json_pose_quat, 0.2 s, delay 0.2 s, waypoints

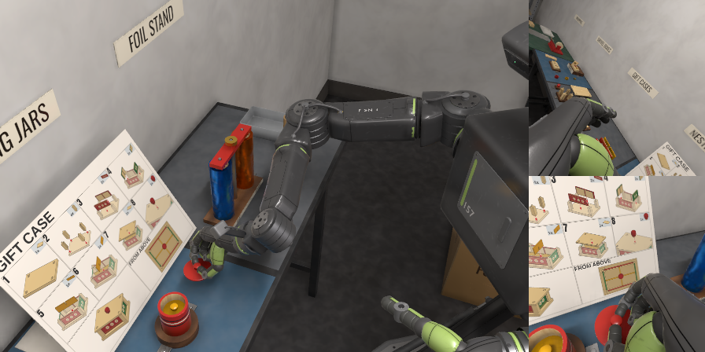R 617 -148 88, 54 16 -82, 28 -96 0, 3, tips 18 33 106, 18 59 108, 7 44 68, -10 41 61, -21 40 54. L 453 271 434, 60 -75 -27, -79 -61 -4, 96, tips 15 12 123, 21 -106 124, 4 -106 125, -13 -107 122, -28 -104 102. Base. Camera 625 552 942, -16 -74 -66, -98 22 0
{"right": {"position": [0.617, -0.148, 0.088], "rotation": [0.043, -0.945, -0.136, -0.294], "gripper": 0.003, "thumb": [0.018, 0.033, 0.106], "index": [0.018, 0.059, 0.108], "middle": [0.007, 0.044, 0.068], "ring": [-0.010, 0.041, 0.061], "little": [-0.021, 0.040, 0.054]}, "left": {"position": [0.453, 0.271, 0.434], "rotation": [0.252, 0.709, -0.361, 0.551], "gripper": 0.096, "thumb": [0.015, 0.012, 0.123], "index": [0.021, -0.106, 0.124], "middle": [0.004, -0.106, 0.125], "ring": [-0.013, -0.107, 0.122], "little": [-0.028, -0.104, 0.102]}, "base": [0.000, 0.000, 0.000]}

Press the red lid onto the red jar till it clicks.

{"right": {"position": [0.639, -0.095, 0.108], "rotation": [0.051, -0.939, -0.168, -0.295], "gripper": 0.000, "thumb": [0.018, 0.034, 0.105], "index": [0.019, 0.055, 0.105], "middle": [0.007, 0.044, 0.069], "ring": [-0.010, 0.040, 0.061], "little": [-0.021, 0.041, 0.054]}, "left": {"position": [0.453, 0.271, 0.435], "rotation": [0.251, 0.709, -0.361, 0.552]}}
